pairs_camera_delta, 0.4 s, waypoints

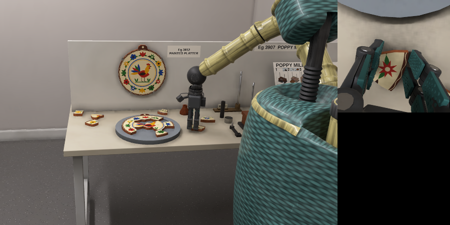R 113 52 1754, -5 93 36, 13 -35 93, 42. Base. Camera 711, 4 -93 -36

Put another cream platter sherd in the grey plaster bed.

position x=-20 y=-33 z=-23 rotation rx=-0.7 ry=+18.2 rz=+6.8 grip=-9 | base forward=+0 left=+0 turn_left=+0.0
